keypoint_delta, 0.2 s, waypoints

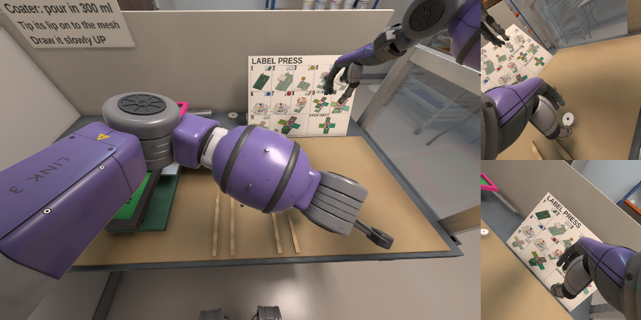R 281 235 454, 0 100 0, -30 0 96, 39, tips 15 20 124, 24 73 125, 6 74 125, -10 40 66. L 194 405 184, 0 100 0, -51 0 -86, 43, tips 15 -18 124, 23 -76 125, 6 -76 125, -10 -40 66. Base. Head -3 50. Camera 464, 0 76 65, 100 0 0

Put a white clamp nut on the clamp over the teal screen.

R500500500502500496499500504t500499500i500500500m500500500r500500500 L500515502498500496502500504t500500500m500500500r500500500
